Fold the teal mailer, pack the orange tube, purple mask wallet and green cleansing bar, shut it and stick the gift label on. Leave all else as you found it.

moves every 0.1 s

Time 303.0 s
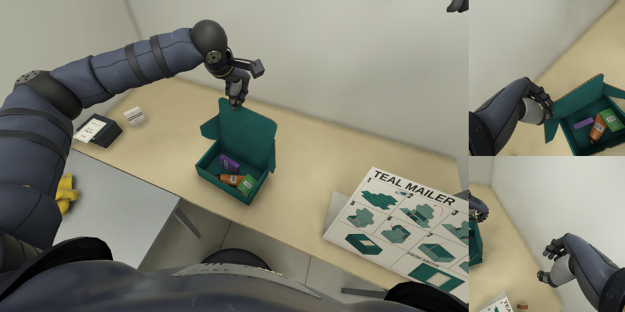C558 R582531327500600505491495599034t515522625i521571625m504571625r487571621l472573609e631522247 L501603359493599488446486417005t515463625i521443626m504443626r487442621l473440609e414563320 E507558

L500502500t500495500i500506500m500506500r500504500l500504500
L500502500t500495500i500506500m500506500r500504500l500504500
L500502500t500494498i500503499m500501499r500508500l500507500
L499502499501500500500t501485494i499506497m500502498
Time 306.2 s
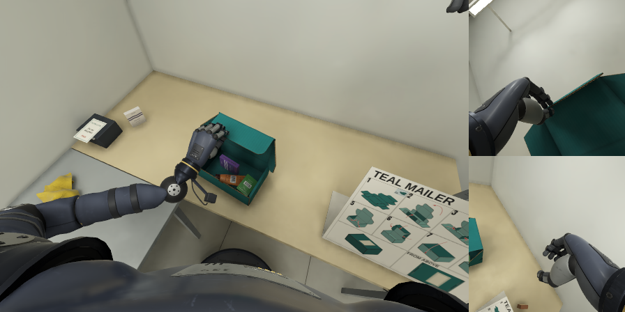C558 R582531327500600505491495599034t515522625i521571625m504571625r487571621l472573609e631522247 L491622344548548574474588460005t515463625i520444626m504443625r487445623l473447609e388605272 E507558

L497484497484500509500t500503500i500496500m500495501r500495500l500495500
L497483496486501509500t500511500i500487500m500488501r500487499l499485500
L496479494486500509500t500517500i501479499m500485500r501477498l499480501
L495477491486500509500i501479498m500487500r501484498
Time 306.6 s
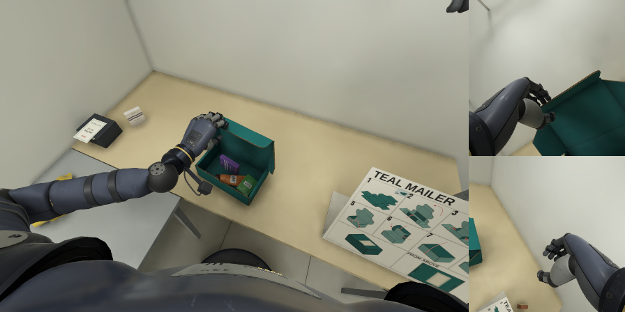C558 R582531327500600505491495599034t515522625i521571625m504571625r487571621l472573609e631522246 L490614341540568561463573443032t515476625i521428625m504430625r487428622l472430610e383596276 E507558

L495481490488500508500i500491500r501491499l500489500
L496486493490500506500i500500501r500499500l501495499e494479515
L497493496i500504501r500501500e497486510
L499498499498500501500i500503500e498495503
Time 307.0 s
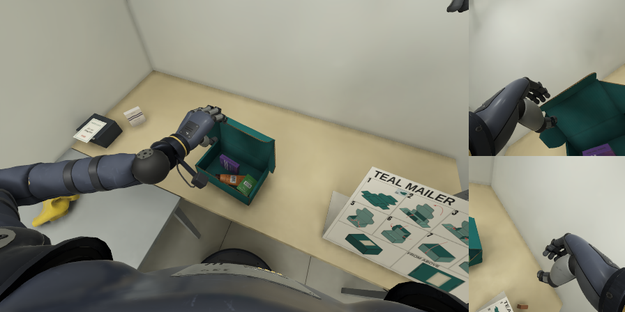C558 R582531327500600505491495599034t515522625i521571625m504571625r487571621l472573609e631521247 L488609338535577553458564435042t515481624i521423626m504425626r488424621l473423609e381587283 E507558

Lr500501500
hold
R498501500t500497500i500504500m500504500r500504500l500504500 L499500501t500503500i500498500m500497500r500497500l500497500
R489503501499498499500t500488500i500513500m500512500r500512500l500513500 L491496503498502500500
R477506502498495499500t500480500i500520500m500519500r500519500l500519499 L481493506494503500500
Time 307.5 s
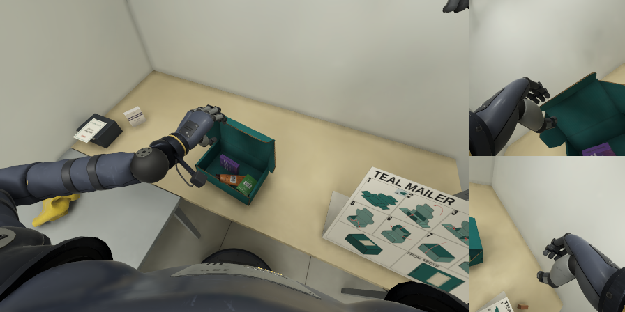C558 R581531327500600505491495599037t515521625i521573625m504573625r487573621l472575609e630521248 L487609339535578552458563435044t515482625i521424625m504424626r488423621l473421609e379585282 E507558

R461513501498493498500t500481500i500518500m500518500r500517501l501517498 L466492510489505501500
R451519499498492498500r500512500l501509498 L455495511485507502500
R454522497498493498500e490489517 L456502509484506503500
R462522495498495499500e491491513 L464511505484504503500
